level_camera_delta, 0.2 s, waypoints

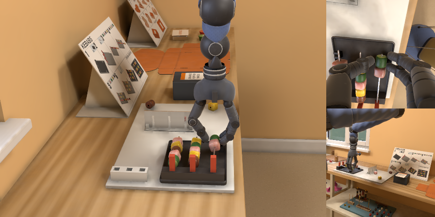R 120 586 1130, 0 100 -1, 100 0 -10, 29, tips 0 -26 176, 15 25 178, -15 25 178. Base. Camera 651, -2 40 92, 100 4 0

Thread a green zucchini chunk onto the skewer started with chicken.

R500500500500501500502t500500500i500501500m500501500 B500501500
